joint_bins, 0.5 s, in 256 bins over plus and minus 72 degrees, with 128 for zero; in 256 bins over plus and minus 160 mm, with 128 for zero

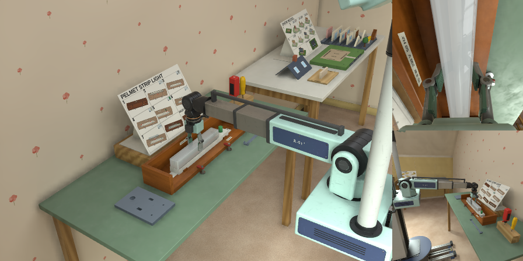R joints 9 86 140 141 0 -86 81, 781 -111 76, 0 0 -100, -100 0 0, 45. Torso joints 661. Base. Camera -223 1178 1107, 53 -68 -50, -81 -59 -5

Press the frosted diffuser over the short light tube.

128 128 128 128 128 128 128 159 128 128 128 128
